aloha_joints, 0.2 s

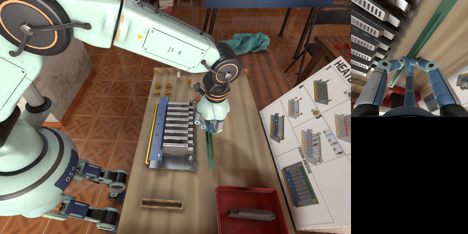R joints -10 35 74 -2 61 10, 569 105 79, 0 0 -100, 100 2 0, 0, tips 0 -10 146, 5 4 146, -6 4 146. Torso joints 217. Base. Camera 488 -250 566, -6 63 -77, 100 5 -3
[-0.181, 0.613, 1.289, -0.040, 1.064, 0.182, 0.00, 0.000, -0.010, 0.146, 0.005, 0.004, 0.146, -0.006, 0.004, 0.146, 0.217, 0.000, 0.000, 0.000]

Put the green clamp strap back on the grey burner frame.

[-0.186, 0.566, 1.260, -0.039, 1.141, 0.184, 0.05, 0.000, 0.006, 0.137, -0.013, -0.007, 0.131, 0.012, -0.007, 0.132, 0.217, 0.000, 0.000, 0.000]
